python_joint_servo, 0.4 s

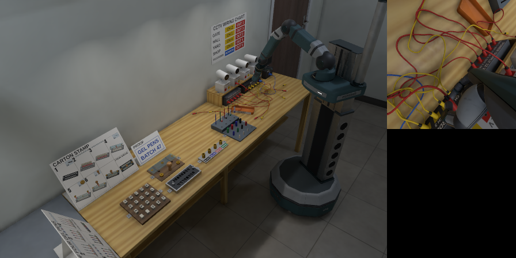R joints 75 58 93 9 -102, 176 -574 113, -47 -53 -71, 77 15 -62, 2, tips 18 33 107, 19 53 110, 6 45 63. Torso joints 778. Base. Camera 1374 1298 1243, -25 -77 -59, -93 35 -6
arm.servo_j([1.310, 1.012, 1.627, 0.149, -1.773])
arm.gripper.move(0.002)
arm.move_thumb(0.018, 0.033, 0.107)
arm.move_index(0.019, 0.053, 0.110)
arm.move_middle(0.006, 0.045, 0.063)
torso.move(0.778)
base.move(0.000, 0.000, 0.000)

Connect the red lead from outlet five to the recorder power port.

arm.servo_j([1.224, 1.185, 1.483, 0.152, -1.880])
arm.gripper.move(0.000)
arm.move_thumb(0.019, 0.048, 0.098)
arm.move_index(0.023, 0.035, 0.096)
arm.move_middle(0.006, 0.046, 0.063)
